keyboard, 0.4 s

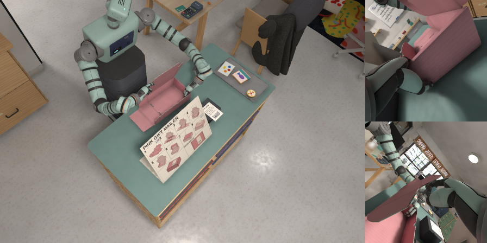R -121 1211 799, 40 82 41, 57 -57 60, 0, tips 27 66 80, 24 92 102, 4 34 54. L 103 1404 921, -14 99 -8, 69 15 71, 4, tips 13 -36 103, 18 -52 104, 4 -53 104. Base. Camera 2239, 5 89 46, 100 -5 0

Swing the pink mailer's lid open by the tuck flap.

R> a54 f2 w53 q4 j4 L> x4 middle 0 1 -1
